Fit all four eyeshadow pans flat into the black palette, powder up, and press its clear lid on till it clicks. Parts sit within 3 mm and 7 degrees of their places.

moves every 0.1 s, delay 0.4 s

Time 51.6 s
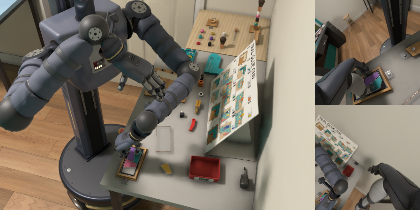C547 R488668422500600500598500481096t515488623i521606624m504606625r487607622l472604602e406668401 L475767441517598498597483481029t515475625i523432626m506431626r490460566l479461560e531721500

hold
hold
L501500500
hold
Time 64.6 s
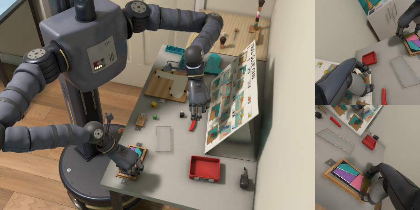C547 R474768423499600498597500477045t515516624i524576626m507575625r490541563l479540557e382689398 L535742468500600500482500598029t515475625i523432626m506431626r490460566l479461560e561707566

Rt500496500i500505500m500504500
Rt500498500m500504500
Rr500500502l500500501
hold
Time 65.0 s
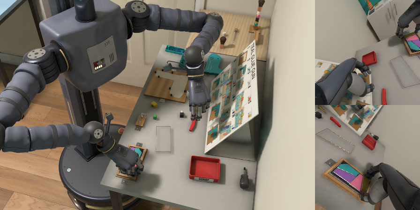C547 R474768423499600498597500477046t515515625i524576626m507576626r490541563l479540557e382689398 L535743468500600500482500598029t515475625i523432626m506431626r490460566l479461560e561707566

R498500500t500501500l500500501
R496500501r500499501l500500501
R495499501
R495499501
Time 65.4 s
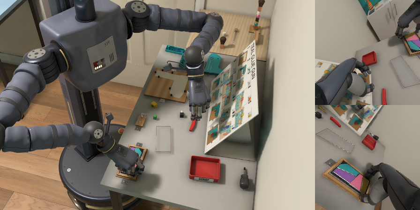C547 R474768423499600498597500477053t515512625i524581626m507580626r490541563l479540557e382689398 L535743468500600500482500598029t515475625i523432626m506431626r490460566l479461560e561707566

R497500501
hold
R501500500
R503499499
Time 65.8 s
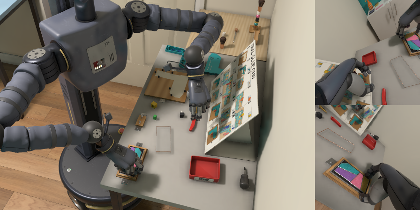C547 R472768424499600498597500477053t515513625i524581626m507581626r490540566l478540559e381690399 L535743468500600500482500598029t515475625i523432626m506431626r490460566l479461560e561707566

R504496499
R503491500
R501484500
R500477500
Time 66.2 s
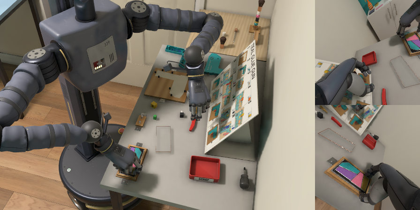C547 R472768424499600498597500477053t515513625i524581626m507581626r490540566l478540559e380690399 L535743468500600500482500598029t515475625i523432626m506431626r490460566l479461560e561707566

R500479501
R500489501
hold
hold
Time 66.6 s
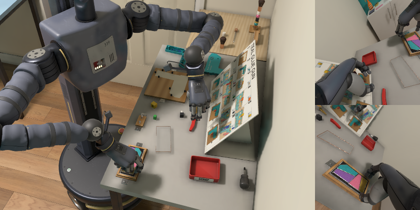C547 R473765423499600498597500477053t515513625i524581626m507581626r490540566l478540559e380688399 L535743468500600500482500598029t515475625i523432626m506431626r490460566l479461560e561707566

hold
hold
R502485501t500491500i500508500m500508500 L505490512500497500500
R506473506500498500500t500490500i500509500m500510500e503483501 L510479525500495500500
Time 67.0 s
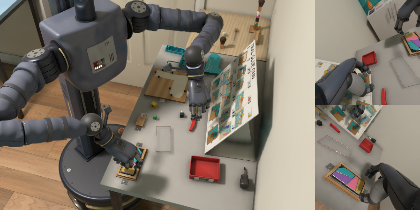C547 R473759424499600498597500477053t515513625i524581626m507581626r490540566l478540559e379685399 L535743468500600500482500598029t515475625i523432626m506431626r490460566l479461560e561707566

R521478522501495500500e529482497 L516468538500493500500
R538492538501493500500e557487493 L519462546500491500500
R547501546501493500500e572493495 L521460547500491500500
R548503547501492500500e573498501 L519464544500492500500
R545503545501492499500e568500507 L514477534500493500500
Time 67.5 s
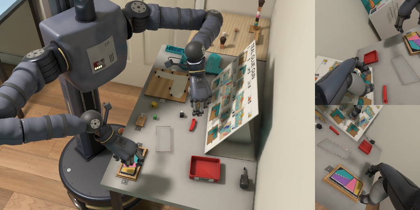C547 R474754424499600498598500478066t515507625i524588626m507587626r490540566l478540559e379682400 L537738473500600500479500598029t515475625i523432626m506431626r490460566l479461560e561705571

R540504541501493499500 L508490522501495500500
R530508530500494499500 L504498510
R519511518500496499500
R509508508
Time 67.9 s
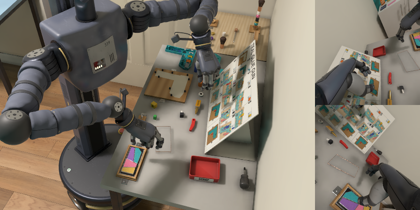C547 R492752442499600499599501489072t515503625i524590626m507591625r490540566l478540559e407678398 L545722492500600499467501594029t515475625i523432626m506431626r490460566l479461560e556696591

R502503502
hold
hold
hold
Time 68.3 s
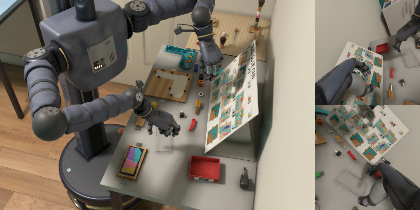C547 R506755456500600499600500497072t515503625i524590626m507591625r490540566l478540559e427680402 L548720498500600500462500593029t515475625i523432626m506431626r490460566l479461560e553694597

R499511499t500502500i500498500m500498500
R499522499i499500500m500499500
R499528500i500498500m500498500
R500527500t500501500i499500500
